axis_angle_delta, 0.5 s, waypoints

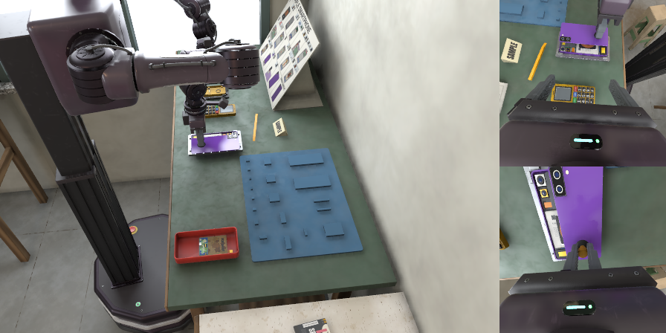R 285 -11 50, 0 -3 -100, -15 -99 3, 16. L 357 168 113, -10 -66 -74, -99 16 0, 105. Base. Camera 209 -1009 947, 16 67 -72, 97 -26 -2

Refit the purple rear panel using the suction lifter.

right position: 0.4 2.9 -0.8; gripper: 0.0
left position: 0.0 0.1 0.0
base: 0.0 0.0 0.0
